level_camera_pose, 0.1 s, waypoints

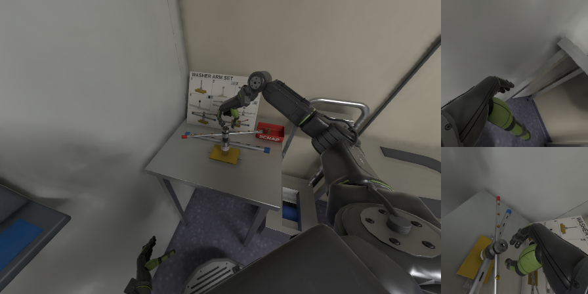R 32 397 532, 1 100 -1, -93 1 38, 31, tips 15 24 124, 24 70 125, 6 70 125, -10 40 66, -22 39 59. L -245 729 138, 48 41 78, 88 -23 -42, 96, tips 15 12 123, 21 -106 124, 4 -106 125, -13 -107 122, -28 -104 102. Base. Head -24 45. Camera 1415, 0 71 70, 100 0 0
R508599383501600499407501538031t500500500i500500500m500500500r500500500l500500500 L439682284548541578588477458096t500500500i500500500m500500500r500500500l500500500 B500500500 E500500

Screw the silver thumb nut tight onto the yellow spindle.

R500599372500600499408501538031t501501500i500499500m501500500 L439682285548541578588477458096 B500500499 E504496
